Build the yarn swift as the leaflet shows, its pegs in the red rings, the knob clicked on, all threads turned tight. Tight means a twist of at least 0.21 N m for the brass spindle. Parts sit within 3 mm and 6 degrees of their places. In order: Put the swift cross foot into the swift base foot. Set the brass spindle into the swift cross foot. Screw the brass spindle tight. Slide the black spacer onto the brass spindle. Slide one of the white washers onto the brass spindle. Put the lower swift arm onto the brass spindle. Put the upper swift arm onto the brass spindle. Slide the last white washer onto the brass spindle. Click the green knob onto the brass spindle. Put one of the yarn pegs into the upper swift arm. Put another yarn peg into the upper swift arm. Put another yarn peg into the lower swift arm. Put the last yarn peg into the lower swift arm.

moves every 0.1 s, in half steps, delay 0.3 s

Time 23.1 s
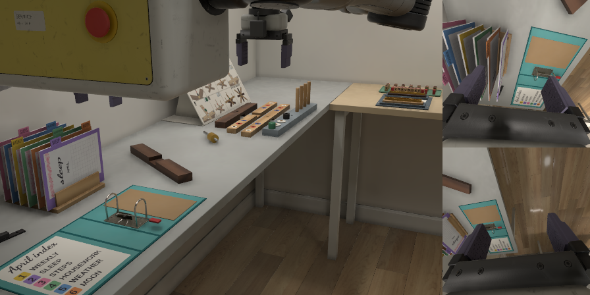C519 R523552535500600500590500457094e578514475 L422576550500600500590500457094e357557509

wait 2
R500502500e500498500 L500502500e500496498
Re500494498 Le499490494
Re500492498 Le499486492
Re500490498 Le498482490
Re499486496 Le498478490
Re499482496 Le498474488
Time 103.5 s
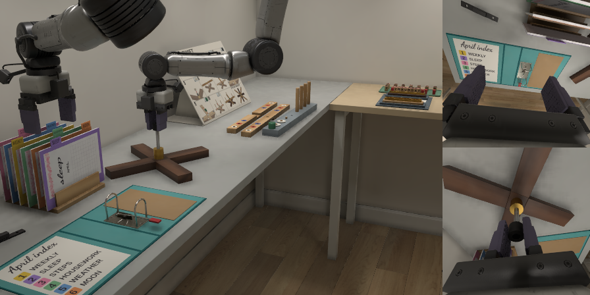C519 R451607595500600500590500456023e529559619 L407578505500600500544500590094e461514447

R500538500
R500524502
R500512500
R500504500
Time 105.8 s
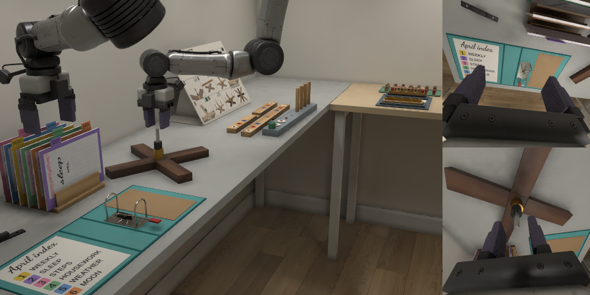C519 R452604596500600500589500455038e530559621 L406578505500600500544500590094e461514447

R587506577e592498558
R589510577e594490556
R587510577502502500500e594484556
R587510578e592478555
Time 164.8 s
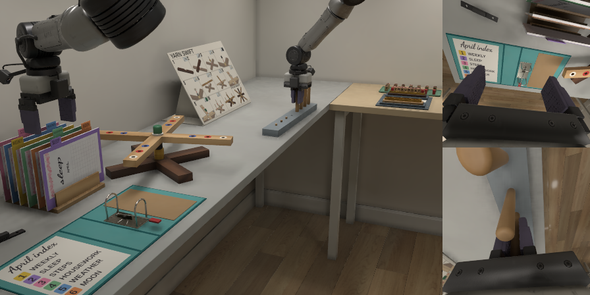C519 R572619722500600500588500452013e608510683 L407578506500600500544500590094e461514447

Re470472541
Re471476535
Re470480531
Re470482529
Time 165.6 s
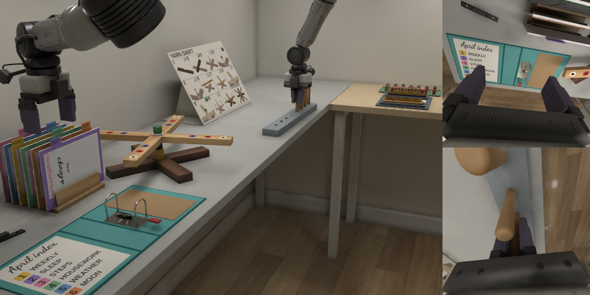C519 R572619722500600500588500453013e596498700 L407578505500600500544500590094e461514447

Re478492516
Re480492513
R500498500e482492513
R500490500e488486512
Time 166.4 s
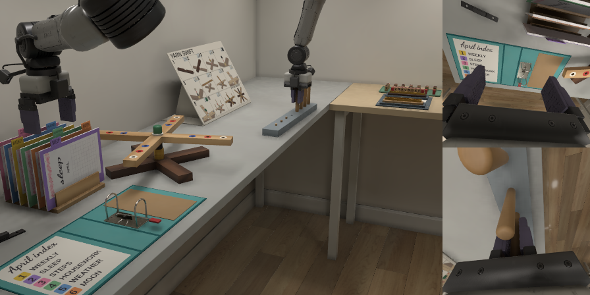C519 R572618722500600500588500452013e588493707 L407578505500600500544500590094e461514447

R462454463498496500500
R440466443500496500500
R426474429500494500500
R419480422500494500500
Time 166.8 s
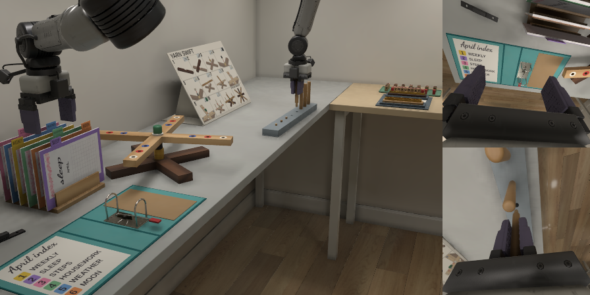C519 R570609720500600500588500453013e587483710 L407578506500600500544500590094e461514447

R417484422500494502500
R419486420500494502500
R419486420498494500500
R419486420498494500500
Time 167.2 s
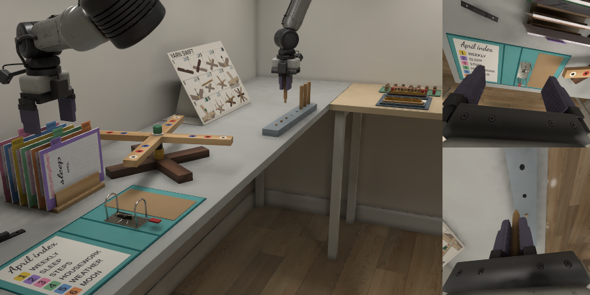C519 R556602707501600500590500457013e587481711 L407578505500600500544500590094e461514447

R423486419500492500500
R422484417500492500500
R422484415500494500500
R422486415500494500500
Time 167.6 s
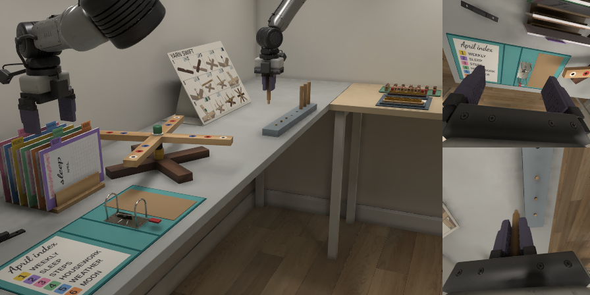C519 R539599690500600500592500461013e586489709 L407578506500600500544500590094e461514447

R424486415500494500500e465584473
R426486414500492500500
R426486414500492500500
R428486412498494500500
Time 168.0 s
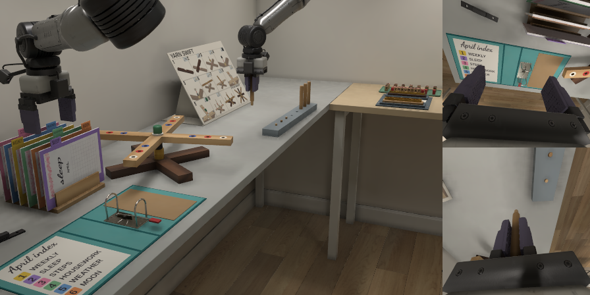C519 R523596672500600500594500465013e583505705 L407578505500600500544500590094e461514447

R427484410498494500500
R429484410500494500500e428580451
R429486410500494500500e421574448
R430486412500492500500e418568442
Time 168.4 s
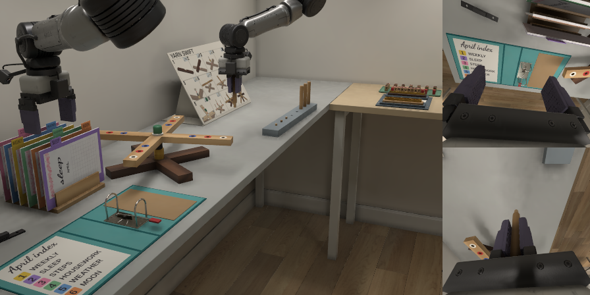C519 R507593654500600500595500470013e573523697 L407578505500600500544500590094e461514447

R431486410500492500500e415562436
R433484409500494500500e415554432
R433484407500494500500e414548428
R435486407500494500500e414540426
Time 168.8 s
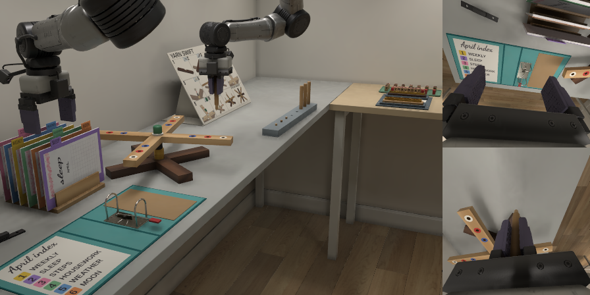C519 R492590636500600500597500475013e557539686 L407578506500600500544500590094e461514447

R437486405500494502500e413532424
R437484407500494502500e417522422
R439484406498492500500e419516420
R439484404498492500500e421508419
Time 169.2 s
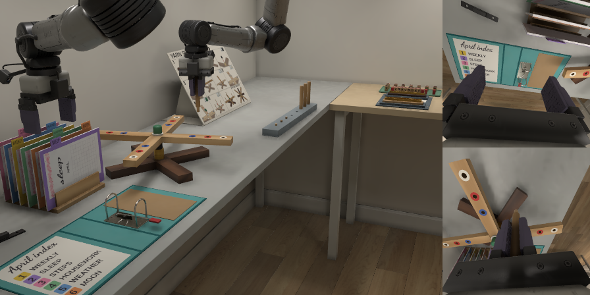C519 R478587616500600500598500479013e539549671 L407578505500600500544500590094e461514447

R439484404500494500500e422502417
R440484404500494500500e424494415
R442486402500494500500e428490414
R444490403498494500500e434484415
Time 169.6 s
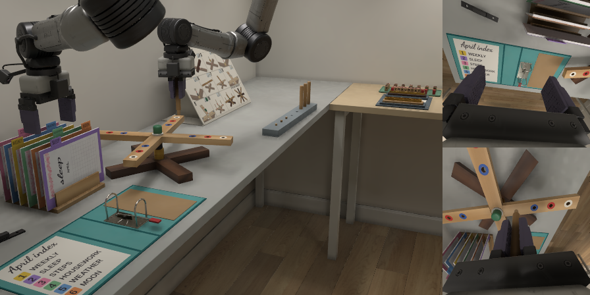C519 R465584596500600500599500484013e521553654 L407578505500600500544500590094e461514447

R445496405498494500500
R450512415500494502500
R456530424500494502500e459478433
R469550446e464478463
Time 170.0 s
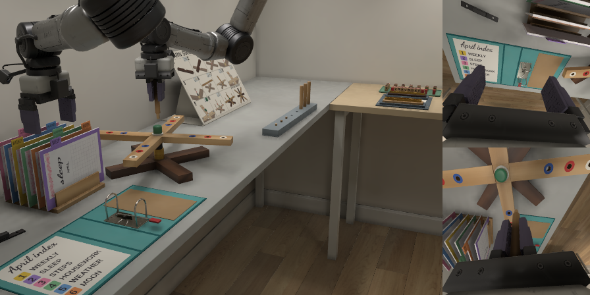C519 R453581576500600500599500489013e506551636 L407578505500600500544500590094e461514447

R481558469498498500500e468480489
R492550489e484488500
R498534498e496498503
R502518502
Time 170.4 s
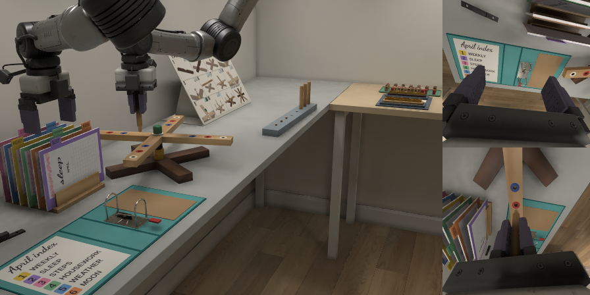C519 R444586560500600500600500493013e496546622 L406578505500600500544500590094e461514447

hold
hold
hold
R502508500
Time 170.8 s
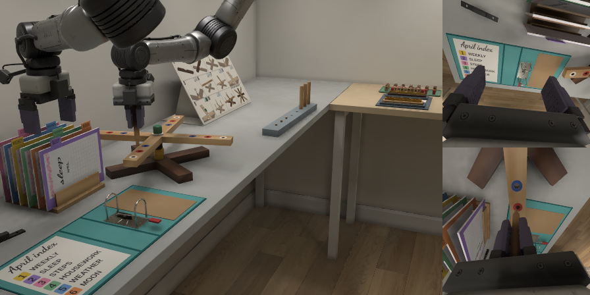C519 R443594558500600500600500493013e494545622 L407578505500600500544500590094e461514447

R504516499
R504520497
R500520500e494494501
R500522500e492494501
R498526502e496498499
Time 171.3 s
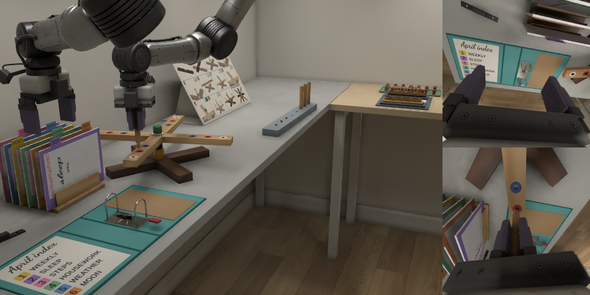C519 R443596558500600500600500493013e495545622 L407578505500600500544500590094e461514447

R502528500e497500496
R502520500e496498499
R500504500e498500498
R500490500e504502499
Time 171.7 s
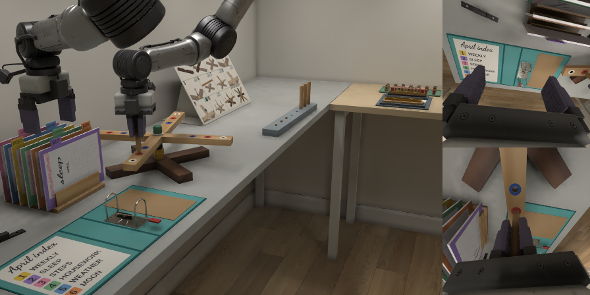C519 R443600558500600500600500493013e494545622 L406578505500600500544500590094e461514447

R500482500e504502501
R500478500
R500486500
hold
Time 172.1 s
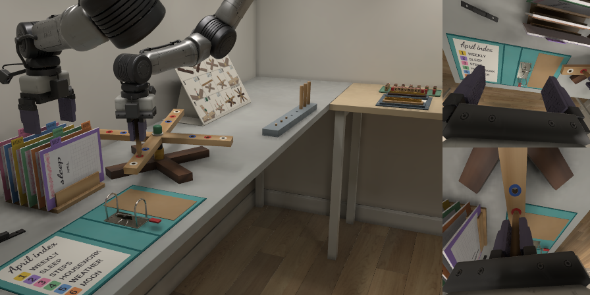C519 R443602558500600500600500493013e494545621 L407578505500600500544500590094e461514447

hold
R500498500500500500517
hold
R500500500
hold
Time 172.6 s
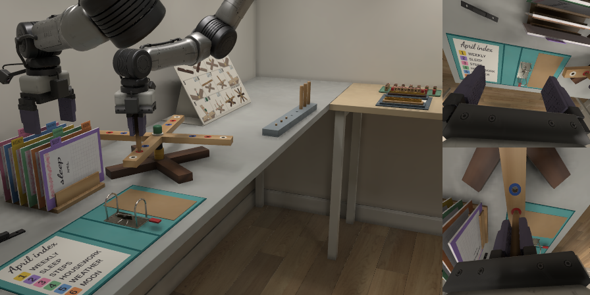C519 R443599558500600500600500493013e494545622 L407578505500600500544500590094e461514447

hold
hold
hold
hold
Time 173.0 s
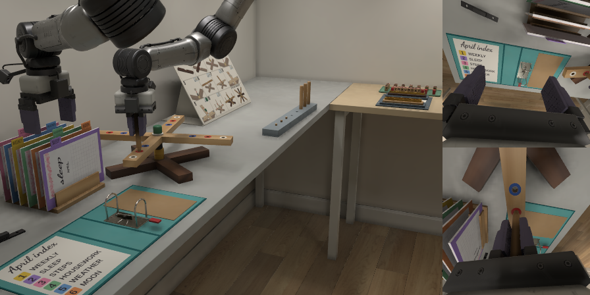C519 R443599558500600500600500493019e494545622 L407578505500600500544500590094e461514447

R500498500
R500490500
R500476500
R500454500
R500436500
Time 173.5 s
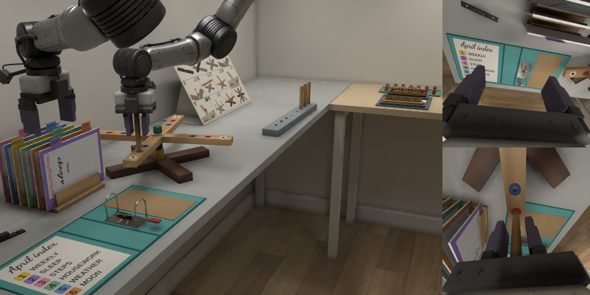C519 R443599558500600500600500493030e494545622 L407578505500600500544500590094e461514447

R500430502
R505438507502502500500e488492514
R518452526502506500500e501502532
R536470549500510500500e522516551
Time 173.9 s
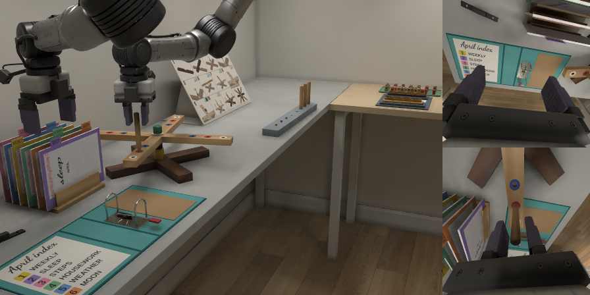C519 R444590558500600500600500493030e494544623 L407578505500600500544500590094e461514447

R556486570500514500500e545526568
R566498585500516500500e561528580
R571506590500518500500e572526582
R571510592500518498500e578522583
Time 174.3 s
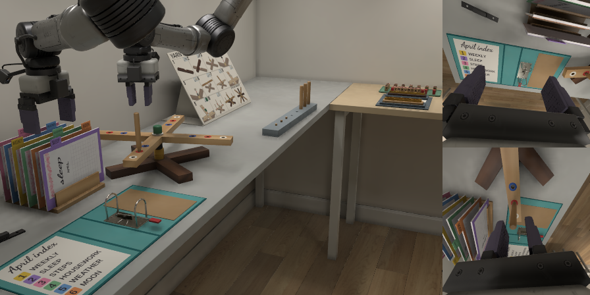C519 R447579563500600500599500489030e494545630 L406578505500600500544500590094e461514447

R571510592502518498500e579516581
R571510592502518500500e581510580
R571510592500518500500e586502582
R571510590500518500500e589494579
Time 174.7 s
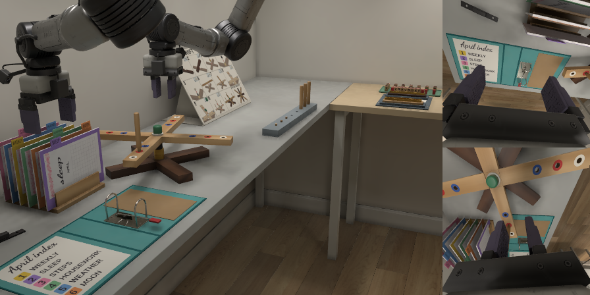C519 R461579582500600500597500477030e508550647 L407578505500600500544500590094e461514447

R571510592500518498500e591484579
R571510592500518498500e593476577
R569510592500518500500
R571510590502518500500e615474551
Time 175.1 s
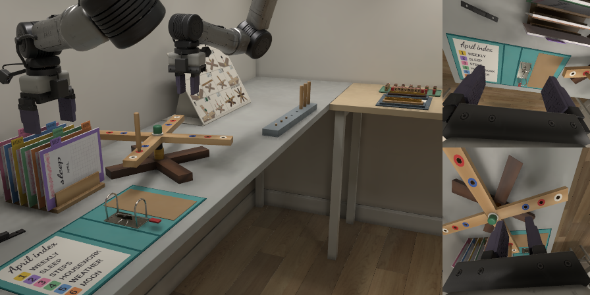C519 R476581601499600500593501464030e527551664 L407578506500600500544500590094e461514447

R571510590502518500500e631474532
R571510590500518500500e632466526
R569510592500518500500e627456521
R571510592500518500500e625450511
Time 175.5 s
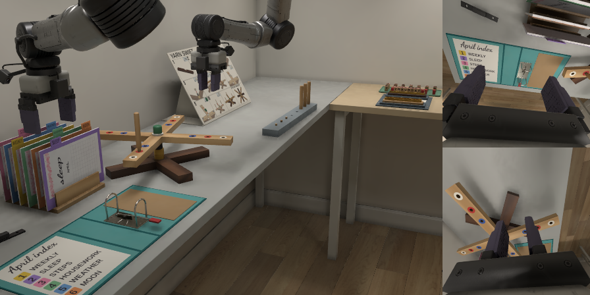C519 R491583620500600500588500452030e548545678 L406578506500600500544500590094e461514447

R571510590502518500500e620446502
R571508590502520500500e613442497
R569508592500520500500e604440490
R571510592500518500500e591432500
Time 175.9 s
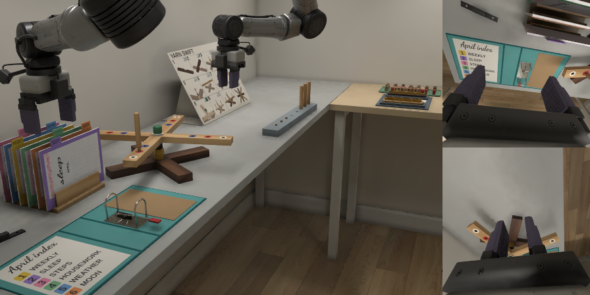C519 R506585639500600499581500441030e575537683 L407578505500600500544500590094e461514447

R571510592502518500500e571420515
R571508592502518500500e564422510 L500500502500502500460
R571508592500518500500e556424506 L505498509500502500460
R571510592500518500500e544424511 L515498520500500500460
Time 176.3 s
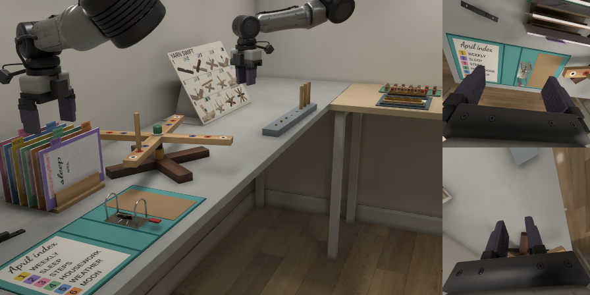C519 R521587658500600499572500430030e597524682 L407578505500600500544500590094e461514447

R569508594502518500500e540438500 L529498540
R569510592502520500500e547472464 L540498561
R570510588500520500500e550506433 L554494577500500500460
R571510590500518500500e543526423 L562492587500500500460
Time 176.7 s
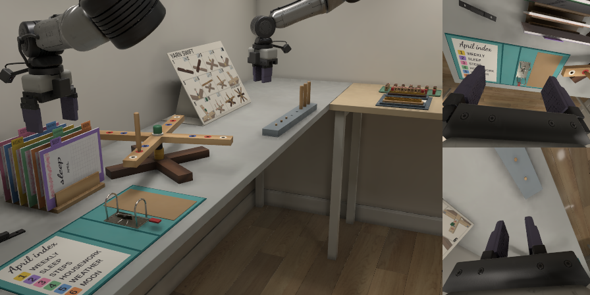C519 R536589678500600499562500422030e609507685 L408577507500600500545500590094e461514448

R573508592502518500500e528528435 L567494595500500500464
R573510590502518500500e514530449 L566494597
R571510592500518500500e502538459 L568494597
R568512589500518500500e492536475 L565494595
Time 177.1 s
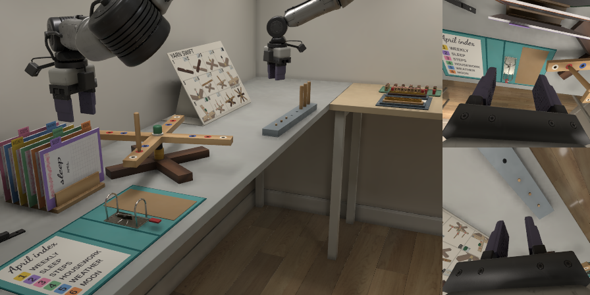C519 R550591697499600500551500414030e618505674 L419576522500600500544500590057e462523453

R566514585500518500500e488522498 L565500593
R561520582500516498500 L560508588
R549530567500514498500 L549520569
R534536547502510500500 L534530547
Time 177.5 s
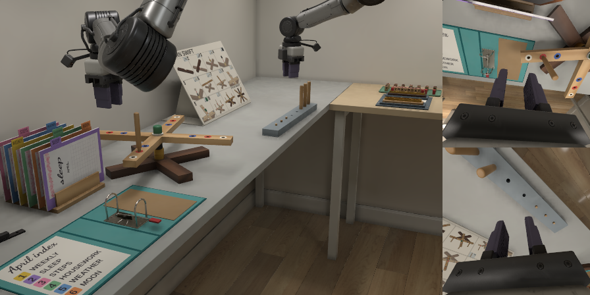C519 R565593716499600500539500408030e620511666 L433575542500600500544500590030e463536467

R518536522 L518532522
R507528507 L505528507
R498518500 L500516500
hold
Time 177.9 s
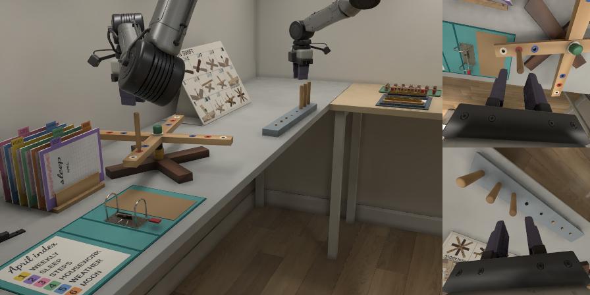C519 R576598731500600500529500404030e615515669 L443579557500600500544500590030e466546480

R500500500
hold
R500502500 L500502498
R500508500 L500510500
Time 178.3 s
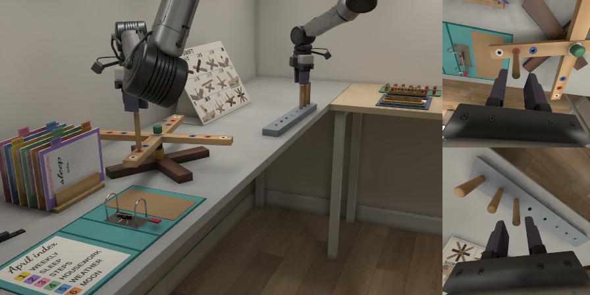C519 R577602732500600500529500404030e614517670 L444582558500600500544500590030e467547481

R500518500 L498520500
R500536500 L498536500
R500552500 L498552500
R500560498 L500558498
R500558500 L500554500
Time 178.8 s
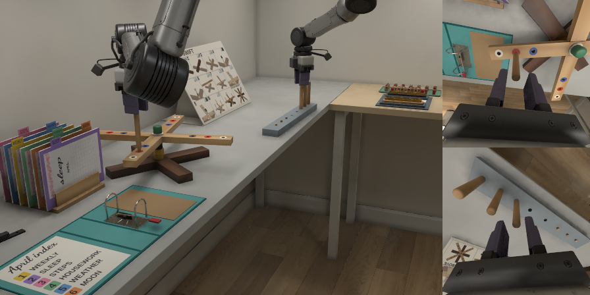C519 R577604732500600500529500404030e613518670 L444584558500600500544500590030e468547481

R500544498 L500540500
R500526500 L500526500
R500512500 L500512500
R500504500 L500504500
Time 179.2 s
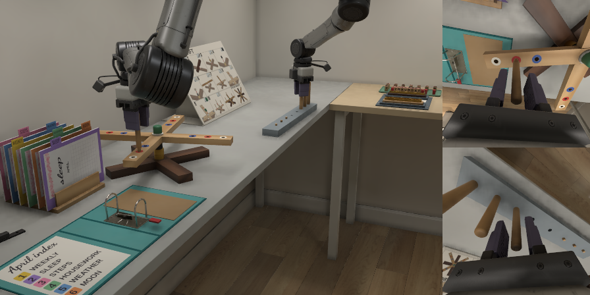C519 R577616732500600500529500404030e607525670 L444596558500600500544500590030e470548481

hold
R500498500500500500470 L500500500500500500470
hold
hold
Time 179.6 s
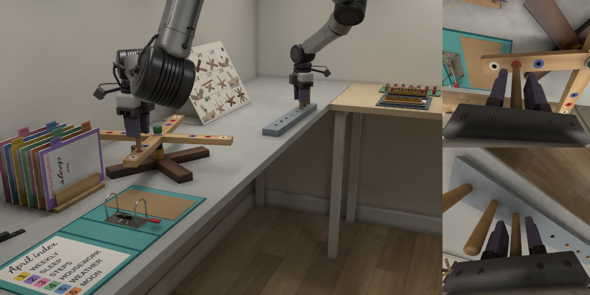C519 R577619731500600500529500404030e605527670 L443599558500600500544500590030e471548481

hold
hold
hold
hold
hold
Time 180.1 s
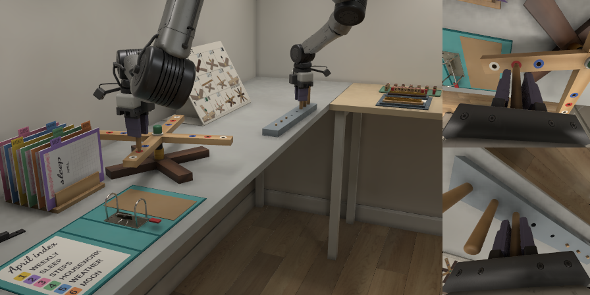C519 R577619731500600500529500404014e605527670 L443599558500600500544500590016e471548481

hold
R500490500
R500478500
R500460500e523472505
R496448499
R481446485
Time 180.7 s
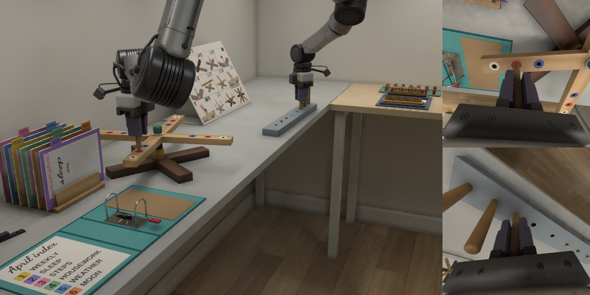C519 R577618731500600500529500404013e605526670 L443599558500600500544500590013e471548481

R460456466498496500500
R439466447498494500500
R423474435500492500500
R416482426500492500500
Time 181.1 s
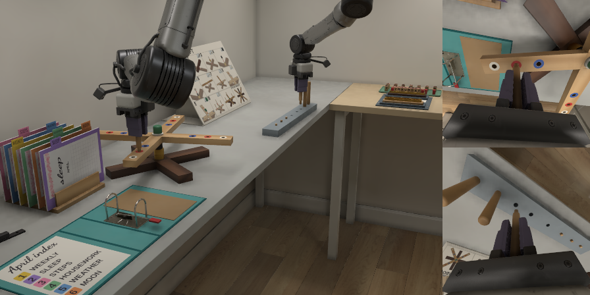C519 R575609730500600500529501404013e611520670 L443599558500600500544500590013e471548481

R412486427500490500500e493514493
R412486429498490500500e488518498
R412486429498490500500e481524497
R413488424498492500500e477530495
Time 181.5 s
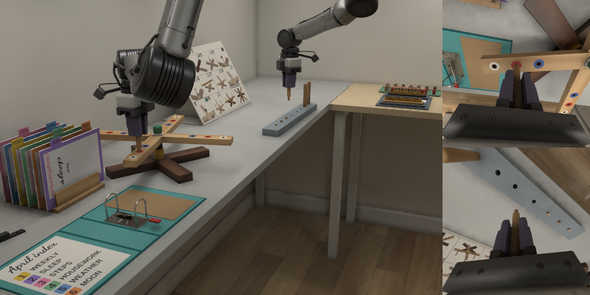C519 R561603717500600500534500406013e613520666 L443599558500600500544500590013e471548481

R413486424500492500500
R414486426500492500500
R412486429500490500500
R412488427498490500500
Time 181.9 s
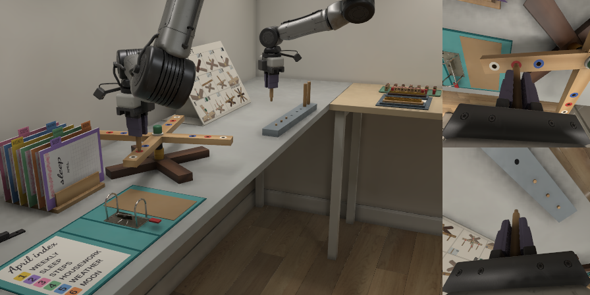C519 R542600702500600500541500409013e609525665 L443599558500600500544500590013e471548481

R414486426498490500500e447544496
R414486426500492500500e440546493
R412486429500492502500e434548490
R412488427498492502500e427550485
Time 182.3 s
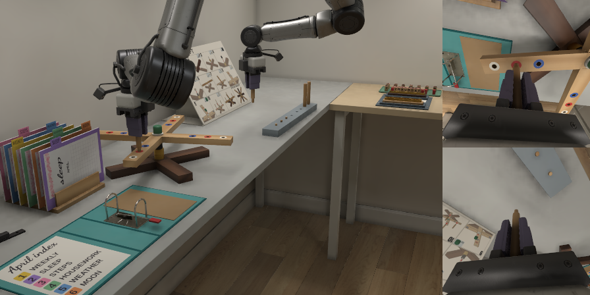C519 R524597687501600500547500411013e601534664 L443599558500600500544500590013e471548481

R414486426498490500500e422548482
R414486426500490500500e418544478
R414486426500492500500e413540475
R414486426500492500500
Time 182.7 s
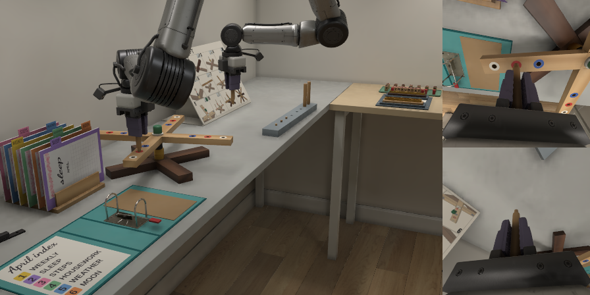C519 R506594671500600500552500414013e587544662 L443599558500600500544500590013e471549481

R414486426500490500500
R414486426500490500500
R414488428498492500500e406522468
R414492428498492500500e408516468
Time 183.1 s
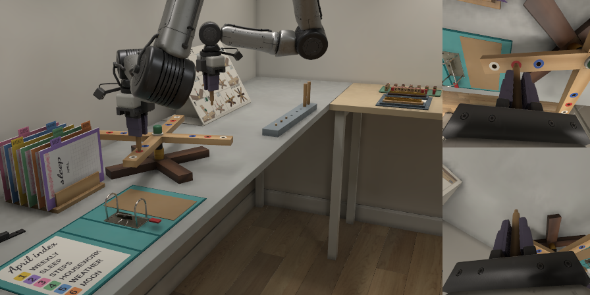C519 R488591656500600500557500418013e569553657 L443599558500600500544500590013e471548481

R421498433500492500500e416510467
R437510445500494502500
R453522461500494502500
R474528478
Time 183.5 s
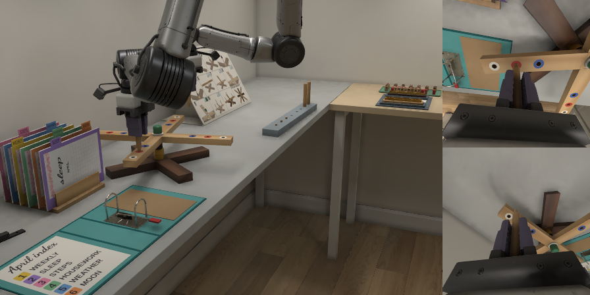C519 R469589641500600500563499422013e549558650 L443599558500600500544500590013e471548481

R491524491
R500516500
hold
hold
